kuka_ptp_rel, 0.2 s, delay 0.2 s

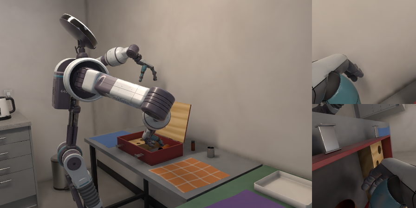R joints 77 70 -107 134 46 -26 -50, 440 -156 922, 66 10 -74, -36 91 -19, 60, tips 21 18 153, 30 98 155, 6 98 155. L joints 108 65 -80 122 70 -87 63, 606 275 1307, 0 0 -100, -99 -12 0, 119, tips 22 14 152, 30 -130 154, 6 -130 154. Torso joints 561. Base. Camera -338 -1608 1493, 47 87 -18, 88 -48 -3

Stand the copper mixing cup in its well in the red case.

R: PTP_REL {A1 -0.16, A2 -0.20, A3 -0.82, A4 -1.86, A5 1.07, A6 1.81, A7 -1.92}
R: GRIP(67.8)
R: SET_thumb({thumb_x -0.1, thumb_y -1.4, thumb_z 0.0})
R: SET_index({index_x 0.3, index_y 1.6, index_z 0.0})
R: SET_middle({middle_x 0.0, middle_y 1.7, middle_z -0.5})
L: PTP_REL {A1 0.05, A2 0.04, A3 0.04, A4 0.15, A5 0.02, A6 -0.07, A7 0.08}
